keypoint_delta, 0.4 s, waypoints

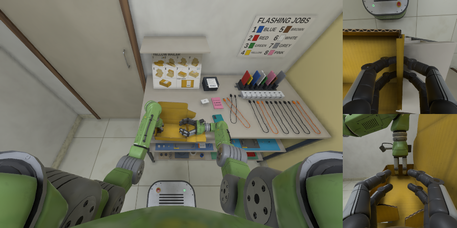R 66 715 376, -100 6 5, 5 1 100, 34, tips 19 -25 146, 18 25 147, -18 26 147, -18 -25 147. L -105 777 388, -2 100 0, -100 -2 7, 3, tips 18 9 143, 18 -10 142, -18 -10 142, -18 9 143. Base. Head 0 56. Camera 803, 0 83 56, 100 0 0

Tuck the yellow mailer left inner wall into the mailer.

R500501500500499499499499499t500500500i500501500m500499499r500500500 L508505501490499499481501499t500498500i500504500m500502501r500491497 B500500500
